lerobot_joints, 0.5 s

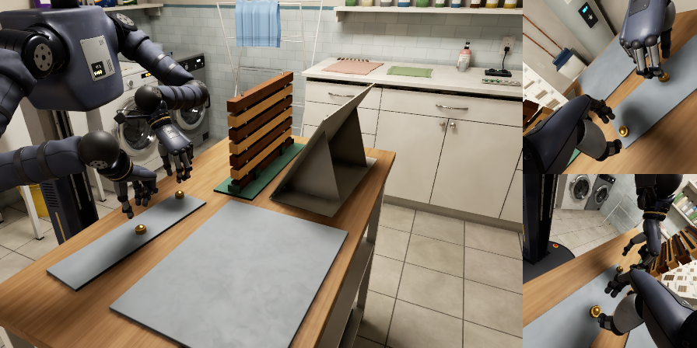R joints -6 56 8 111 93 -91 -71, 359 -343 78, 0 0 -100, 3 100 0, 38, tips 15 20 124, 23 73 126, 6 74 125, -10 40 66, -22 39 59. L joints 52 -1 -83 104 21 -88 62, 390 -169 78, 0 0 -100, -85 52 0, 38, tips 15 -20 124, 24 -73 125, 6 -73 125, -10 -40 66, -22 -39 59. Torso joints 756. Base. Camera 788 -1030 550, -16 87 -46, 99 17 -1
{"right_j1.pos": -6.3, "right_j2.pos": 55.6, "right_j3.pos": 8.0, "right_j4.pos": 110.8, "right_j5.pos": 93.1, "right_j6.pos": -91.0, "right_j7.pos": -71.2, "right_grip.pos": 40, "right_thumb_x.pos": 15.1, "right_thumb_y.pos": 20.1, "right_thumb_z.pos": 124.2, "right_index_x.pos": 23.5, "right_index_y.pos": 73.2, "right_index_z.pos": 125.5, "right_middle_x.pos": 5.8, "right_middle_y.pos": 73.5, "right_middle_z.pos": 125.5, "right_ring_x.pos": -10.2, "right_ring_y.pos": 40.0, "right_ring_z.pos": 66.2, "right_little_x.pos": -21.8, "right_little_y.pos": 39.4, "right_little_z.pos": 59.4, "left_j1.pos": 52.5, "left_j2.pos": -0.7, "left_j3.pos": -82.9, "left_j4.pos": 103.9, "left_j5.pos": 21.0, "left_j6.pos": -87.8, "left_j7.pos": 62.3, "left_grip.pos": 40, "left_thumb_x.pos": 14.7, "left_thumb_y.pos": -20.2, "left_thumb_z.pos": 124.4, "left_index_x.pos": 23.5, "left_index_y.pos": -73.1, "left_index_z.pos": 125.2, "left_middle_x.pos": 5.9, "left_middle_y.pos": -73.4, "left_middle_z.pos": 124.9, "left_ring_x.pos": -9.9, "left_ring_y.pos": -40.1, "left_ring_z.pos": 65.8, "left_little_x.pos": -21.6, "left_little_y.pos": -39.0, "left_little_z.pos": 59.3, "t1.pos": 755.8, "forward.pos": 0.0, "left.pos": 0.0, "turn_left.pos": 0.0}

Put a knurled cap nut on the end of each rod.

{"right_j1.pos": -6.7, "right_j2.pos": 53.4, "right_j3.pos": 5.1, "right_j4.pos": 106.3, "right_j5.pos": 90.1, "right_j6.pos": -88.8, "right_j7.pos": -76.2, "right_grip.pos": 40, "right_thumb_x.pos": 15.1, "right_thumb_y.pos": 20.2, "right_thumb_z.pos": 124.2, "right_index_x.pos": 23.5, "right_index_y.pos": 74.0, "right_index_z.pos": 125.5, "right_middle_x.pos": 5.9, "right_middle_y.pos": 73.5, "right_middle_z.pos": 125.5, "right_ring_x.pos": -10.3, "right_ring_y.pos": 40.6, "right_ring_z.pos": 65.4, "right_little_x.pos": -21.5, "right_little_y.pos": 39.4, "right_little_z.pos": 59.4, "left_j1.pos": 49.8, "left_j2.pos": -0.5, "left_j3.pos": -85.0, "left_j4.pos": 99.3, "left_j5.pos": 18.0, "left_j6.pos": -82.4, "left_j7.pos": 62.0, "left_grip.pos": 39, "left_thumb_x.pos": 14.9, "left_thumb_y.pos": -20.4, "left_thumb_z.pos": 124.6, "left_index_x.pos": 23.5, "left_index_y.pos": -72.6, "left_index_z.pos": 125.4, "left_middle_x.pos": 5.9, "left_middle_y.pos": -73.7, "left_middle_z.pos": 125.0, "left_ring_x.pos": -10.0, "left_ring_y.pos": -40.4, "left_ring_z.pos": 65.3, "left_little_x.pos": -21.4, "left_little_y.pos": -39.0, "left_little_z.pos": 59.3, "t1.pos": 755.9, "forward.pos": 0.0, "left.pos": 0.0, "turn_left.pos": 0.0}
